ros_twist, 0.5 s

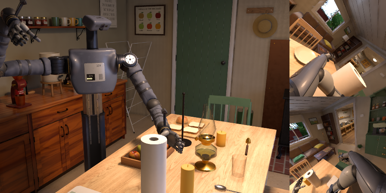R 496 -310 691, 33 69 -64, 92 -38 7, 96, tips 15 -12 123, 21 106 124, 4 106 125, -13 107 122, -28 104 102. L 748 219 244, 66 -75 0, -75 -66 0, 96, tips 15 30 113, 21 -123 113, 4 -124 114, -12 -124 110, -29 -120 90. Camera 1838 -198 746, -93 28 -24, 29 96 0

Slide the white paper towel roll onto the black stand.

right_twist: {linear: {x: 0.000, y: 0.000, z: 0.000}, angular: {x: 0.00, y: 0.00, z: 0.00}}
right_gripper: {position: 0.096}
right_thumb: {thumb_x: 0.000, thumb_y: 0.000, thumb_z: 0.000}
right_index: {index_x: 0.000, index_y: 0.000, index_z: 0.000}
right_middle: {middle_x: 0.000, middle_y: 0.000, middle_z: 0.000}
right_ring: {ring_x: 0.000, ring_y: 0.000, ring_z: 0.000}
right_little: {little_x: 0.000, little_y: 0.000, little_z: 0.000}
left_twist: {linear: {x: 0.085, y: -0.095, z: 0.000}, angular: {x: 0.00, y: 0.01, z: -0.01}}
left_gripper: {position: 0.096}
left_thumb: {thumb_x: 0.000, thumb_y: 0.000, thumb_z: 0.000}
left_index: {index_x: 0.000, index_y: 0.000, index_z: 0.000}
left_middle: {middle_x: 0.000, middle_y: 0.000, middle_z: 0.000}
left_ring: {ring_x: 0.000, ring_y: 0.000, ring_z: 0.000}
left_little: {little_x: 0.000, little_y: 0.000, little_z: 0.000}
